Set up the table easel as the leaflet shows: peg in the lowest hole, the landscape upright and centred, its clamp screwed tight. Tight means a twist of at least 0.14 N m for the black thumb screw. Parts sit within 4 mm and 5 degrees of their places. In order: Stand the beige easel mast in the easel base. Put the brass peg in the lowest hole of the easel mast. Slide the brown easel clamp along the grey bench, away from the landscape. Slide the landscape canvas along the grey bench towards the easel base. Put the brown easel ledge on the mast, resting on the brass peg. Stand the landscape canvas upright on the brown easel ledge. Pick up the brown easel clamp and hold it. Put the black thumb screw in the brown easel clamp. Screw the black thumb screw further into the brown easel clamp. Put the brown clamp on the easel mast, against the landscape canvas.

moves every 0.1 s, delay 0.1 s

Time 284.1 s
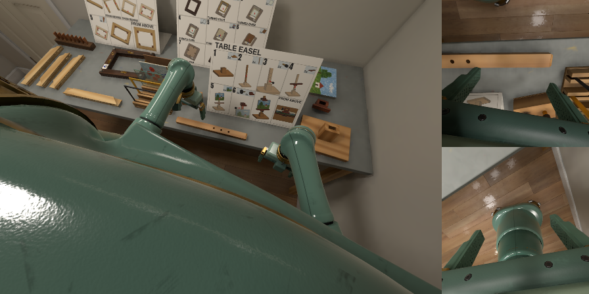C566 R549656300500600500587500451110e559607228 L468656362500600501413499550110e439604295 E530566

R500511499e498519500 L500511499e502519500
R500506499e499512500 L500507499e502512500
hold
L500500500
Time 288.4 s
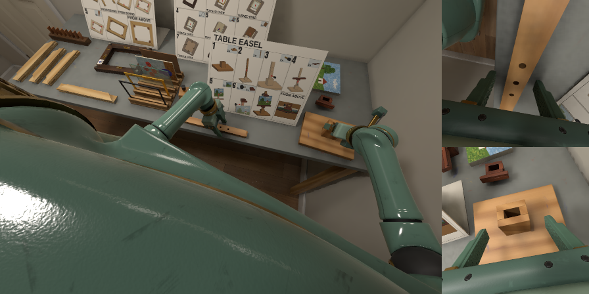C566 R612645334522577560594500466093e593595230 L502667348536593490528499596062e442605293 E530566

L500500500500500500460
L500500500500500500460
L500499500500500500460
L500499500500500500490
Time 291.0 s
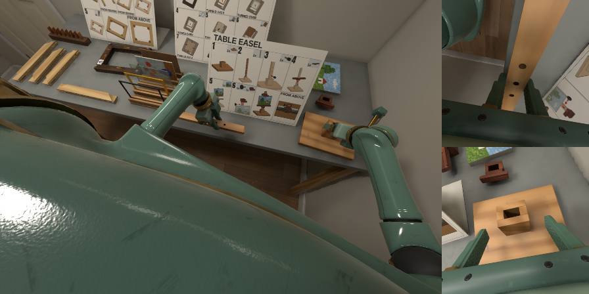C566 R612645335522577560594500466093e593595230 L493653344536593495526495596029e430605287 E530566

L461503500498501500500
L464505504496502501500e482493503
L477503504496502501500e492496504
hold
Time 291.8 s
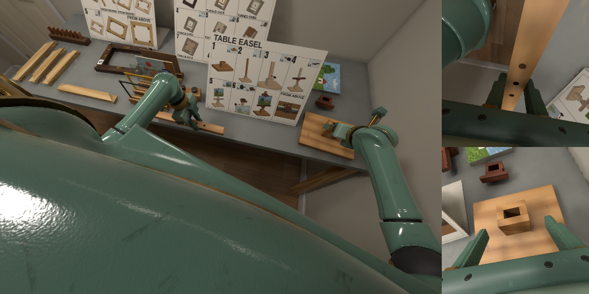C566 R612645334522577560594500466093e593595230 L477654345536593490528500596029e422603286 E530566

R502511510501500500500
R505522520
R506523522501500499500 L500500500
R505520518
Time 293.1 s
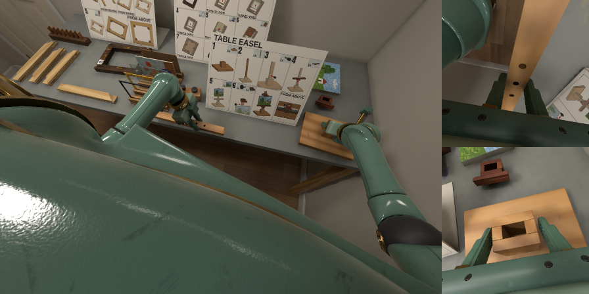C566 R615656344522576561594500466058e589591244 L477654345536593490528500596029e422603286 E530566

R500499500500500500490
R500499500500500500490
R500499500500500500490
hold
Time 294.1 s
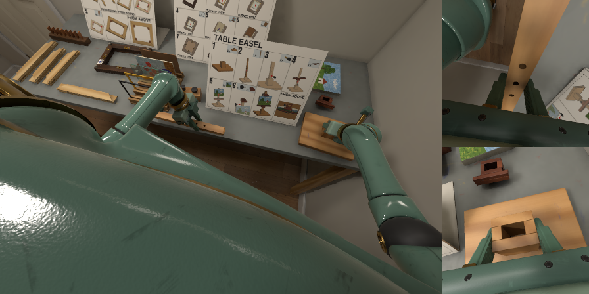C566 R614655341522577560594499467058e589592239 L477655344536593490528500596029e422603286 E530566

R489490469501496500500e513509461
R486491464501495500500
R483492467502495500500
R475494478502496500500
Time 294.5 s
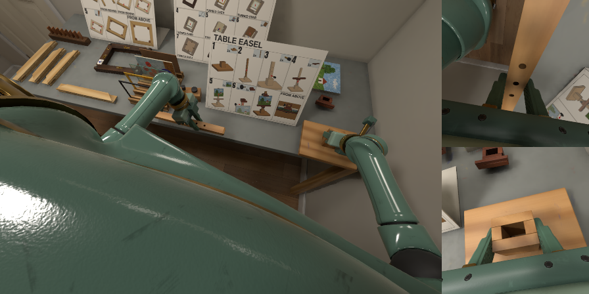C566 R609653328518577561596500472058e594596222 L477654345536593490528500596029e422603286 E530566

R465496489
R459495501501499500500
R457494508
R457494511501499501500
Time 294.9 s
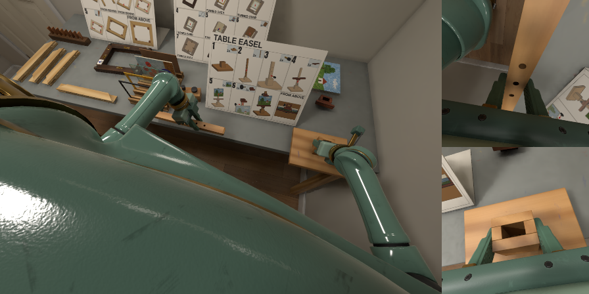C566 R592653325517577562597499474058e586601219 L477654345536593490528500596029e422603286 E530566

R458495511
R458495511
R457496510
R457496510
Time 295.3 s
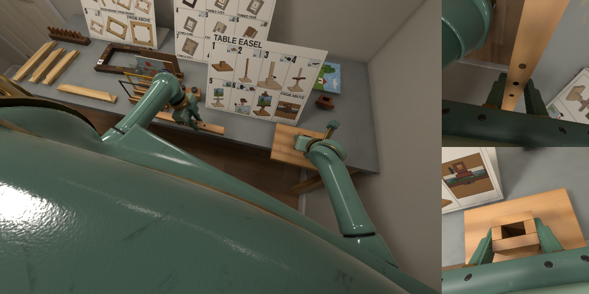C566 R574653330516576562597500475058e574605224 L477654345536593490528500596029e422603286 E530566

R458496510
R460496510
R462496510e480499515
R471497512e485496516
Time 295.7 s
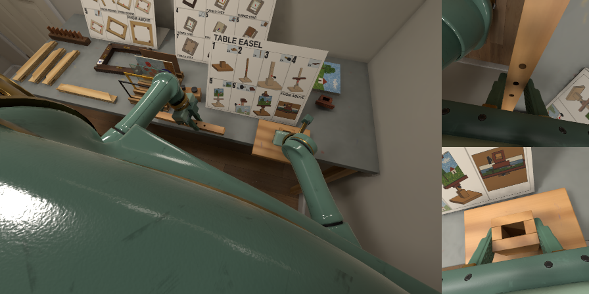C566 R557653336516576562597500475058e563605230 L477654345536593490528500596029e422603286 E530566

R481499512e489496516
R490503508e493497511
R495505503e496499506
hold
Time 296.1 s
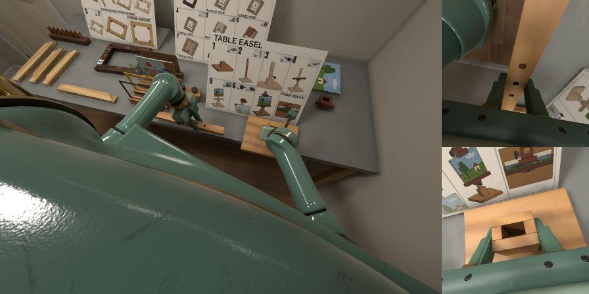C566 R551655340516576563597500475058e560604235 L477655345536593490528500596029e422603286 E530566

R499498498
hold
hold
R500501500499500500534
hold
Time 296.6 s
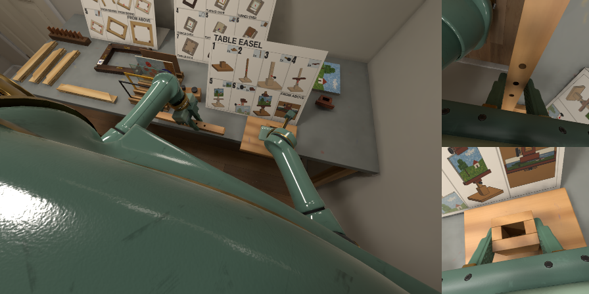C566 R551656340516576563597500475058e560604236 L477655345536593490528500596029e422603286 E530566

hold
hold
R499497496
R498490491
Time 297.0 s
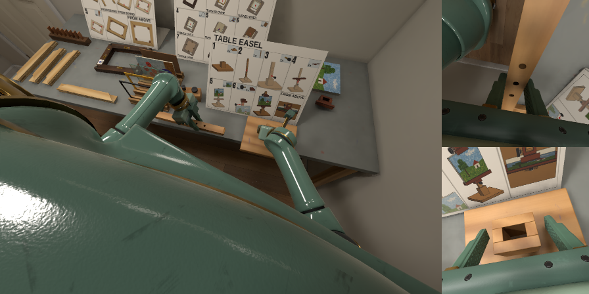C566 R551655340516576562597500475092e559604236 L477655345536593490528500596029e422603286 E530566

R496481483
R494472476
R497479467499499498500 L505495490503504499500
R502501458496498496500 L515488473507512497500
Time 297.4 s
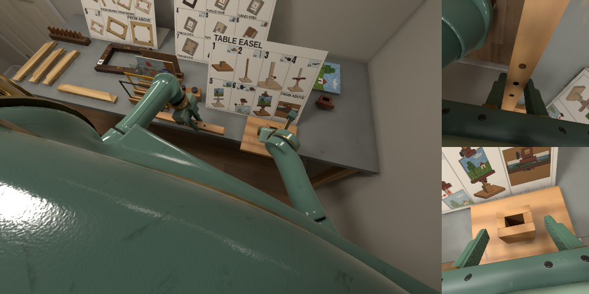C566 R549646332516576562597500476092e558607225 L477654344536593490529499596029e422603285 E530566

R508518452493497494500e508506465 L523481464511518495500
R512523451491497493500e512503466 L527474466514520494500
R514526453491497492500 L530469475516521495500
R515528455491496492500 L531465485519522497500e504502495
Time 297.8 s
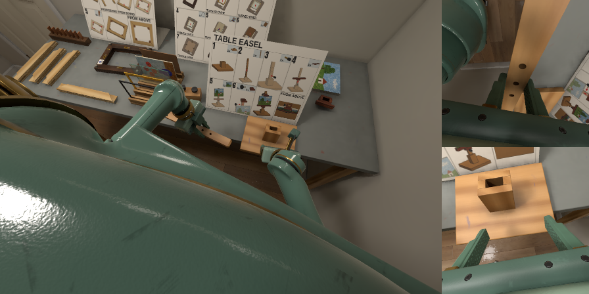C566 R554655309522581554597487481092e563609210 L489643330541591499556476580029e419604276 E530566

R516530456490495493500 L532462495521521498500e510503503
R517531458490495493500 L533461503523519500500e514504512
R516533459490495493500 L534463509524518502500e520504519
R514534460490496494500 L535466515525517504500e525503523
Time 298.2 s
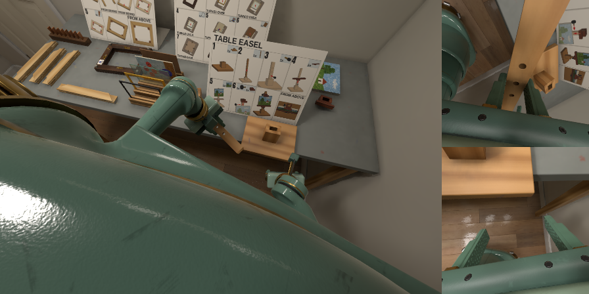C566 R560667292526585545596475490092e569607199 L502628330543589515574456551029e426605281 E530566

R510531465491496495500 L537470518526516506500e529501525
R506524473494496496500 L538473519527514508500e532500525
R503515483496498497500 L538479518527512510500e532498524
R501506493 L539485517526511511500e531495524
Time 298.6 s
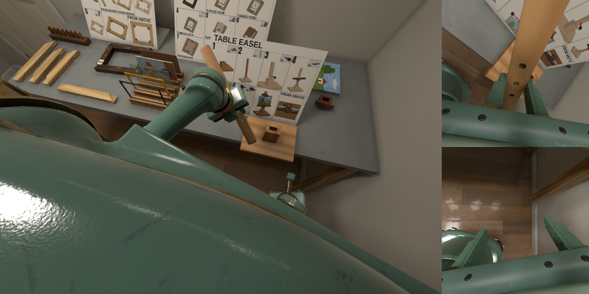C566 R564679279530588537595468499092e571606195 L518615337539583541587453513029e440605292 E530566

L539491516525510513500e531493522
L540497513525508514500
L541502510524507514500
L542507506524506515500
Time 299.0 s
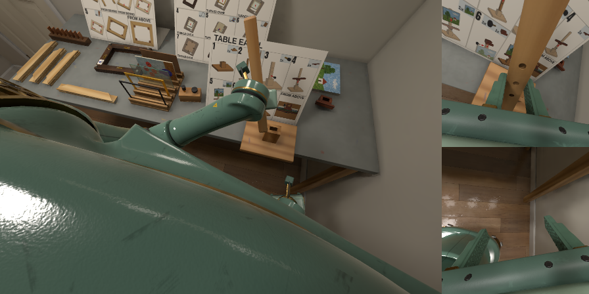C566 R564680278531588536594467500092e571606195 L536612344530569566595473485029e455602301 E530566

L538511503521504514500
L529511501515503511500
L517508500509502507500
L506504499
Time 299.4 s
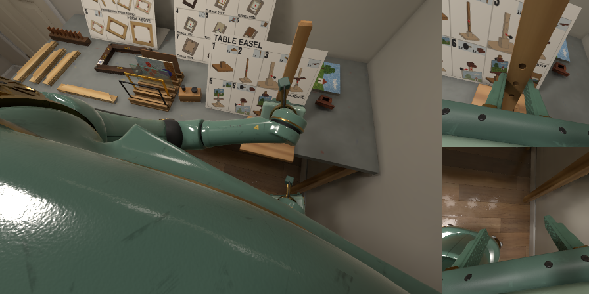C566 R564680278531588536594467500092e571606195 L551616345522553582597498475029e468598303 E530566

hold
hold
hold
L500500500
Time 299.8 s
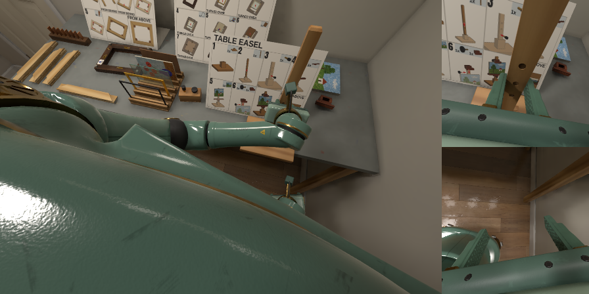C566 R564680278531588536594467500092e571606195 L552616345522553582597499475029e468598303 E530566

hold
R501499500 L500500500
hold
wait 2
L501507496502500500500
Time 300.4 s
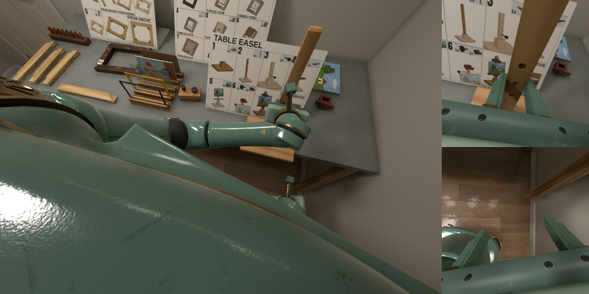C566 R564680278531588536594467500092e571606195 L552617345522553582597499475029e468598303 E530566

L503514493
L502519493
L500521495
L498524496
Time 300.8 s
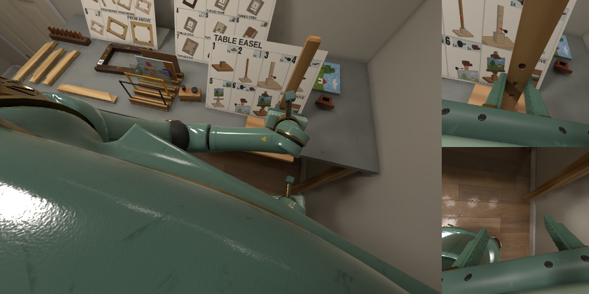C566 R564680278531588536594467500092e571606195 L553625343522551583597500475029e468599301 E530566

L498525496500500500500
L498520496
L499513498
L499507499
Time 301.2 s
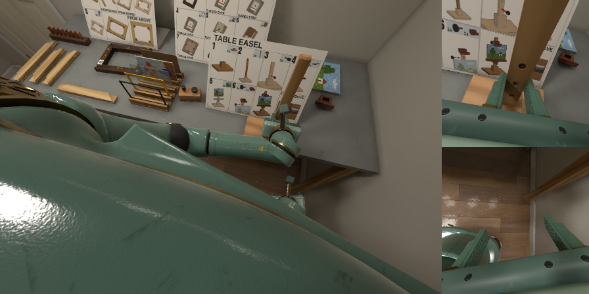C566 R564680278531588536594467500092e571606195 L553634341522551583597499474029e468599300 E530566

hold
hold
L499501500500500500520
hold
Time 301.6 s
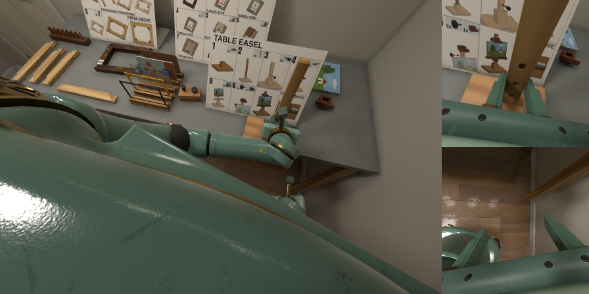C566 R564680278531588536594467500092e571606195 L553634341522550583597499474049e468600300 E530566

hold
hold
L500498499
L498495493
L496491484
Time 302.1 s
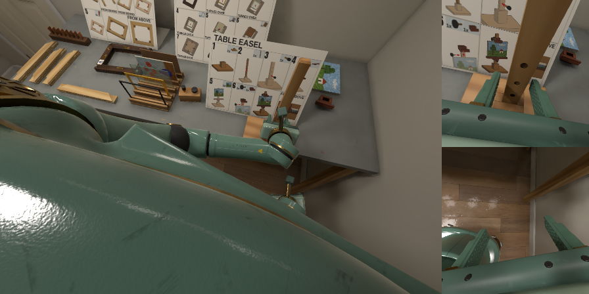C566 R564680278531588536594467500092e571606195 L553634341522551583597500474049e467600299 E530566

L493485475
L489481472499500500503
L475490487496497498500e478508494
L460500506492494495495
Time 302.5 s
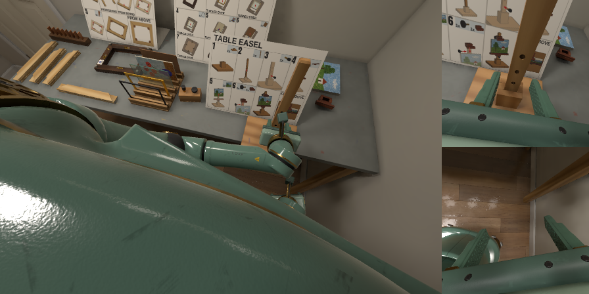C566 R564680278531588536594467500092e571606195 L546628331522553582597497476052e461603295 E530566

L452504517489492494500
L452504519488491493500
L454503520487489493500
L455502522486488493500
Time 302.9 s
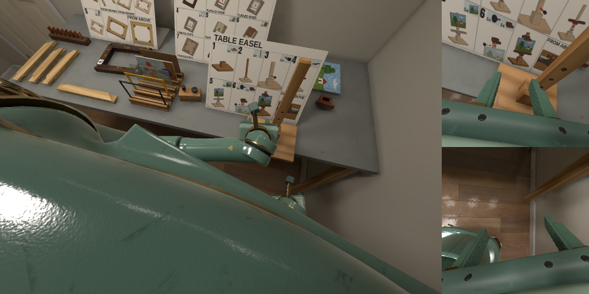C566 R564680278531588536594467500092e571606195 L528629337519564575598485488047e444604295 E530566

L456502524485487493500
L457502526484485493496
L459501528484484493500e481494505
L462501530484484494495
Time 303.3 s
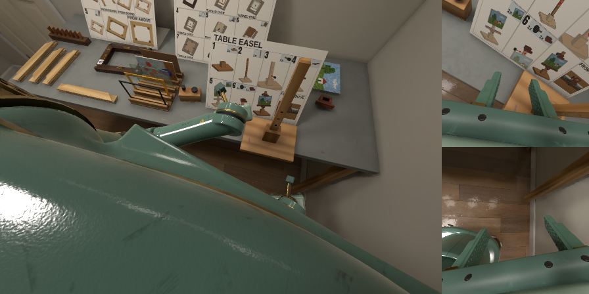C566 R564680278531588536594467500092e571606195 L509630348513578561596474513047e432602296 E530566

L463501531483483495505
L464502532483483495500
L465502532484484496500
L465503533485484497500
